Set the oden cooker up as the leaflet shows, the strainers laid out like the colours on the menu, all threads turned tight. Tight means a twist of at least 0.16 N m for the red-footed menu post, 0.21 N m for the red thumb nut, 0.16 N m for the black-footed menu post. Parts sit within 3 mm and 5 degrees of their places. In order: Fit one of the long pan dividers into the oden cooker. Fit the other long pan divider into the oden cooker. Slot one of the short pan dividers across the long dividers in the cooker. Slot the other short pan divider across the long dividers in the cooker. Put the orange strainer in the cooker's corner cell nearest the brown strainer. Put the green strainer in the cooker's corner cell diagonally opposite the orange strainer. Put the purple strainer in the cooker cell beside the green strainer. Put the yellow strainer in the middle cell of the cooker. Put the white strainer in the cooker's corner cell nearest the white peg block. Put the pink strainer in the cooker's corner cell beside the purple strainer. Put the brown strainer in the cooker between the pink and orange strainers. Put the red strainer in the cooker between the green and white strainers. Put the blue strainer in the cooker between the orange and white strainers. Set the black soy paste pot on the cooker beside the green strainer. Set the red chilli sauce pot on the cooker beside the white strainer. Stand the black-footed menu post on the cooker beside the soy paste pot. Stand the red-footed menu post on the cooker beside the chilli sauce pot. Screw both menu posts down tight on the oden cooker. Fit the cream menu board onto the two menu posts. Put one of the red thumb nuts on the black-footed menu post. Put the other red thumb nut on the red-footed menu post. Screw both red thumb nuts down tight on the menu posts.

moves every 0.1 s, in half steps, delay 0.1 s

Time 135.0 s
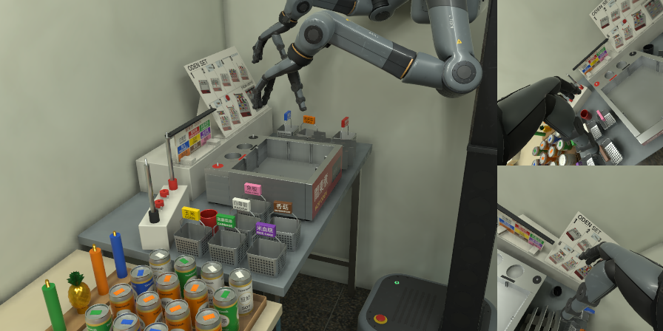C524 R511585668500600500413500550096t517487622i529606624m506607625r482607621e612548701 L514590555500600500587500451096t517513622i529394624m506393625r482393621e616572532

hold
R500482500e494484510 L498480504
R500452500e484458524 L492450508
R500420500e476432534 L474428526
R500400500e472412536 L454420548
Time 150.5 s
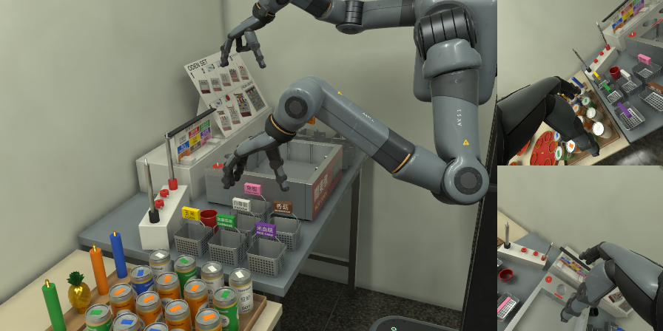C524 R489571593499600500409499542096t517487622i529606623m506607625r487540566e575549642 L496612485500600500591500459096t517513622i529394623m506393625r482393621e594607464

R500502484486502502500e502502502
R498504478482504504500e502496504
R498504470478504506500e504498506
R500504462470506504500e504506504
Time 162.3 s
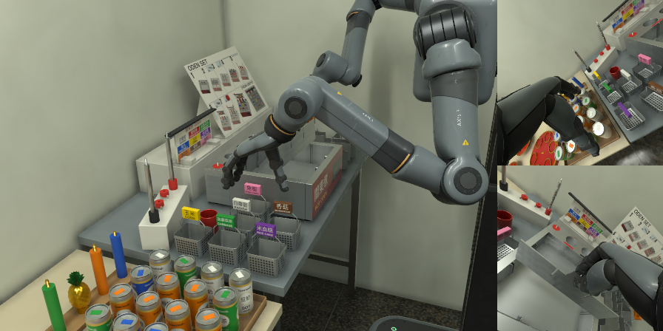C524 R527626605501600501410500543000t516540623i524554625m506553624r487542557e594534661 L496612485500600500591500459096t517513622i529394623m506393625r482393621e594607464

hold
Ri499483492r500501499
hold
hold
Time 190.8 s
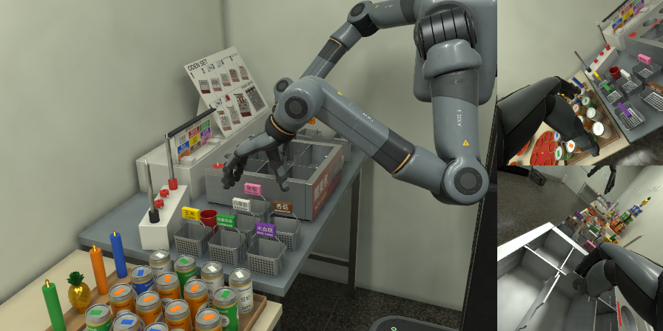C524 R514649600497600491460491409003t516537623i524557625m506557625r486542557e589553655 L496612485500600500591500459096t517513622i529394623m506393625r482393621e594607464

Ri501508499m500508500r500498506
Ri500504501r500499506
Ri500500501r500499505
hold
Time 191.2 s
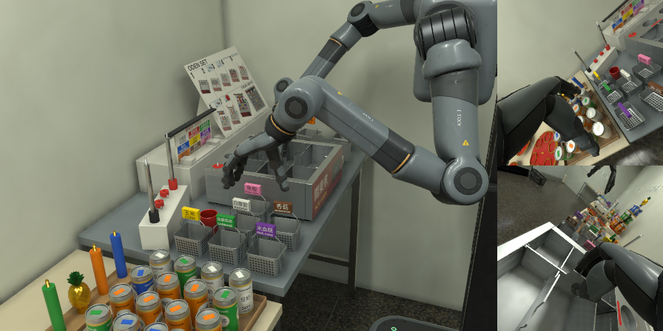C524 R514649600497600491460491409020t516529623i525566625m506565624r487540564e589553656 L496612485500600500591500459096t517513622i529394623m506393625r482393621e594607464

Rt501500501r500500502
hold
hold
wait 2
R500464500
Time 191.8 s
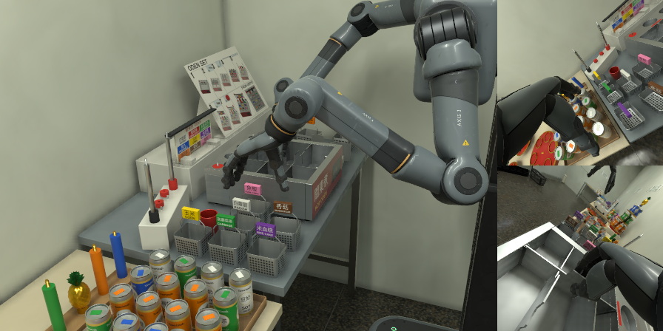C524 R514649600497600491460491409020t517529624i525565625m506565624r487540566e589553655 L496612485500600500591500459096t517513622i529394623m506393625r482393621e594607464

R500426500
R500402500
R502394498
R500388498e514412508
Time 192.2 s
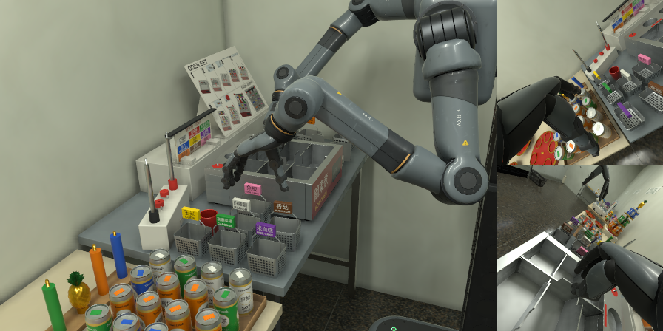C524 R514632600497600492460491409020t517529624i525565625m506565624r487540566e591538659 L496612485500600500591500459096t517513622i529394623m506393625r482393621e594607464

R500390498
R500388498
R500388500
R500390500
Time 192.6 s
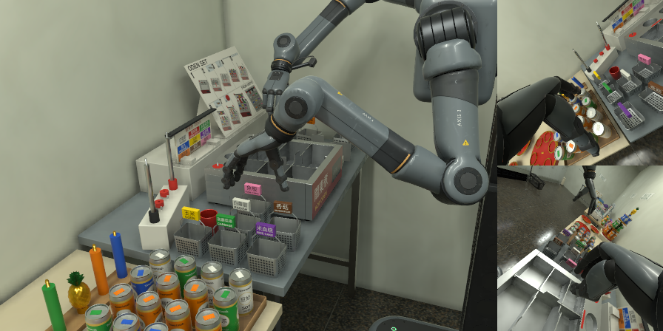C524 R514608600497600492460491409020t517529624i525565625m506565624r487540566e595521659 L496612485500600500591500459096t517513622i529394623m506393625r482393621e594607464

R502390500
R500388500498498500500
R500392498
R500406498
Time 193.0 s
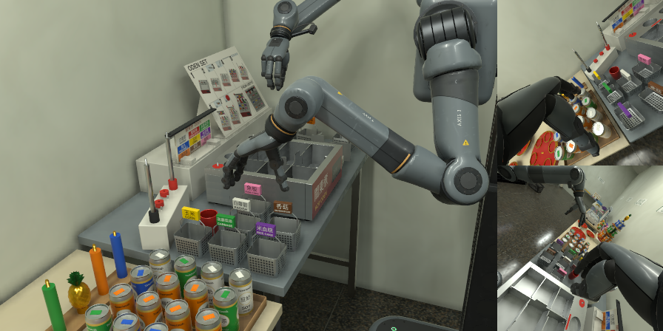C524 R515584600497600491460491409020t517529624i525565625m506565624r487540566e601509658 L496612485500600500591500459096t517513622i529394623m506393625r482393621e594607464

R500424500
R500458500
hold
hold
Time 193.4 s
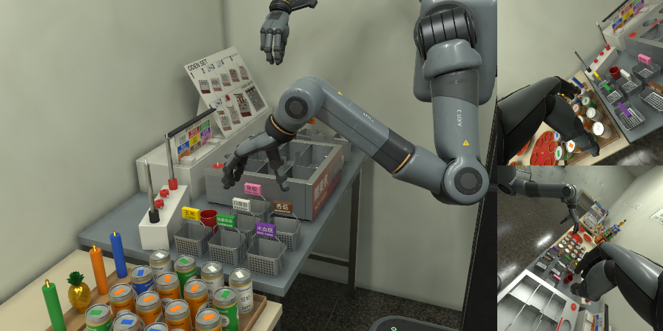C524 R515570600497600492461491409020t517529624i525565625m506565624r487540566e603505657 L496612485500600500591500459096t517513622i529394623m506393625r482393621e594607464

hold
R500500500
hold
hold
R496496496498500502500
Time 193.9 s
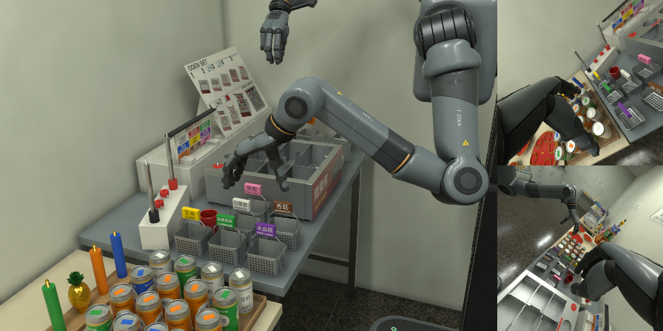C524 R515570600497600491461491409020t517529624i525565625m506565624r487540566e603505657 L496612485500600500591500459096t517513622i529394623m506393625r482393621e594607464

R488492490494500508500
R480486486490498512500e498502500
R472478480486498518500e494506500
R464472476484498524500e496512504
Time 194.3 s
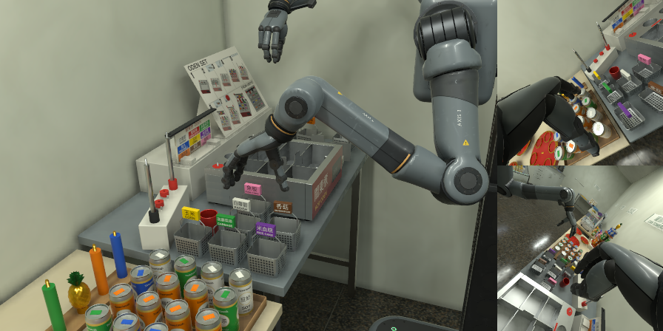C524 R511568597491599486462483409020t517529624i525565625m506565624r487540566e602506657 L496612485500600500591500459096t517513622i529394623m506393625r482393621e594607464

R458468476482500526500e494518506
R450462478480504530500e494522508
R442458486478508534500e496526510
R438456496480514536500e496528510
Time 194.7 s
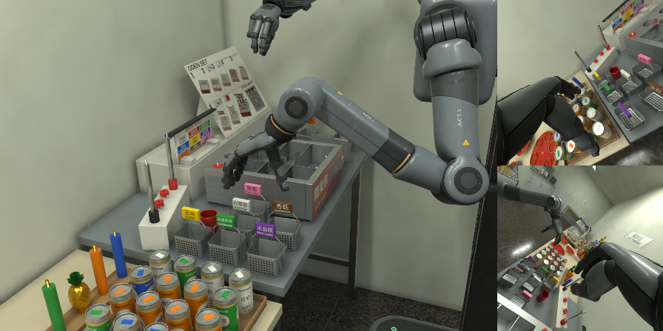C524 R500560591470591472467463413020t517529624i525565625m506565624r487540566e600511659 L496612485500600500591500459096t517513622i529394623m506393625r482393621e594607464

R434458506482520536500e496532510
R434464520484524534500e496534510
R434472534488528528500e498538512
R436480546494532524500e498540512
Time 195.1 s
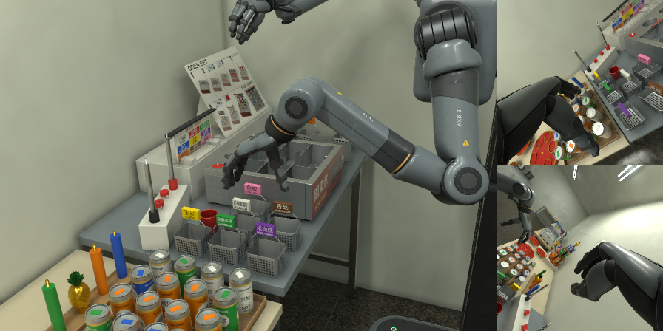C524 R484550593444576468467444424020t517529624i525565625m506565624r487540566e599517661 L496612485500600500591500459096t517513622i529394623m506393625r482393621e594607464

R444488552496534518500e498536510
R456496552500532510500e498532508
R468508550504528500500e502530508
R480522544506522494500e502532508
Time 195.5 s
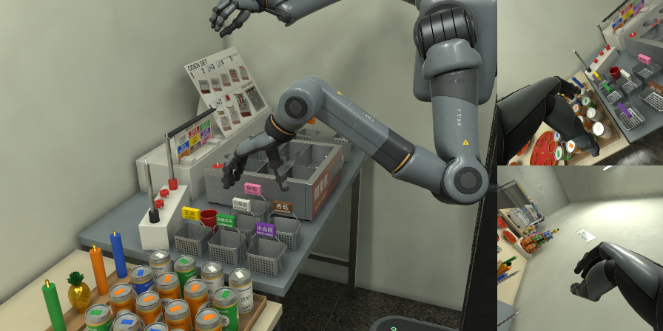C524 R472548605430569481456438435020t517529624i525565625m506565624r487540566e599523662 L496612485500600500591500459096t517513622i529394623m506393625r482393621e594607464

R494536546508518486500e506534510
R510550574512518476500e518540516
R535560618518520466500e536544524
R559564648520518460500e548538526
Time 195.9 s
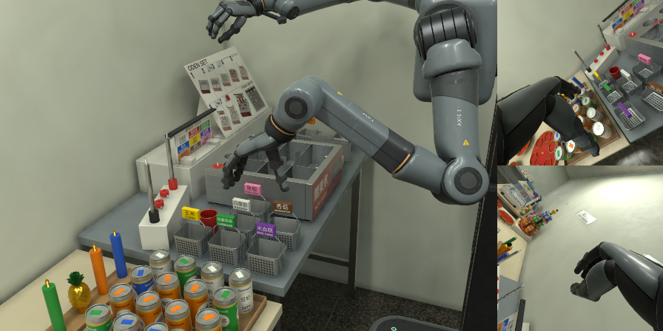C524 R472557619438579497439450438020t517529624i525565625m506565624r487540566e603532666 L496613485500600500591500459096t517513622i529394623m506393625r482393621e594607464

R585562654518510458500e558528526
R605554633514500458500e564526524
R617546615512492458500e560522520
R625536595508484460500e556514516
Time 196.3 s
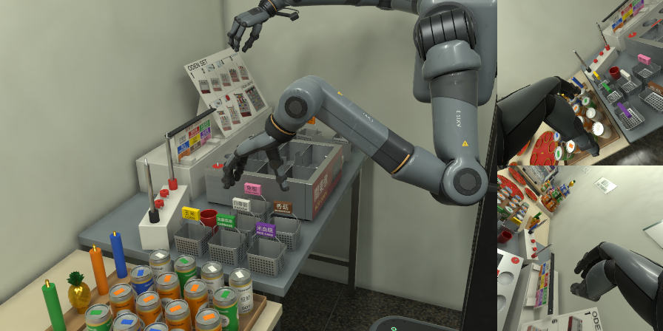C524 R493571652465593510425479438020t517529624i525565625m506565624r487540567e617538671 L496612485500600500591500459096t517513622i529394623m506393625r482393621e594607464

R626524575504478464500e554510512
R624512559502472468500e552508508
R618502547500470474500e544504508
R612494537496468478500e542498504
